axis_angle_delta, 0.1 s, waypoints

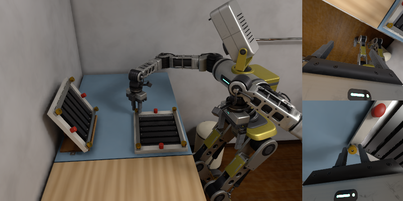R 506 -223 47, 0 0 -100, -49 87 0, 33. L 300 299 222, 0 0 -100, -7 -100 0, 110. Base. Camera 805 870 818, -28 -80 -53, -94 33 0

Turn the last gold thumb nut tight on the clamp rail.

right position: 0.0 0.0 0.0; rotation: 0.00 0.00 -1.00 5.8
left position: 0.0 0.0 0.0
